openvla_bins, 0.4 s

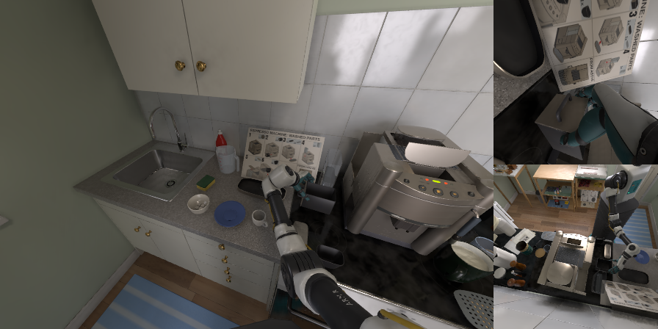R 280 123 766, 67 69 29, 25 -58 78, 83, tips 16 0 125, 21 100 126, 4 96 126, -13 94 121, -27 93 108. Base. Camera 1576, -1 -80 -59

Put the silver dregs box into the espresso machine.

145 138 122 126 127 129 179 128 128 128 128 128 128 128 128 128 128 128 128 128 128 128 128 128 128
